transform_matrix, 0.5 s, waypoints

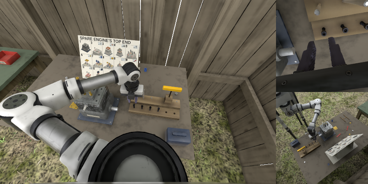R 607 30 110, -1 0 -100, -10 -100 0, 26. Base. Head 0 54. Camera 243 0 694, 59 0 -81, 0 -100 0
matrix: 0.995 -0.099 -0.006 0.607 -0.099 -0.995 0.000 0.030 -0.006 0.001 -1.000 0.110; gripper: 0.026
base: 0.000 0.000 0.000
head: 0.000 0.944

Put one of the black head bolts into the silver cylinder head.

matrix: 0.987 -0.158 0.001 0.608 -0.158 -0.987 0.000 0.025 0.001 0.000 -1.000 0.060
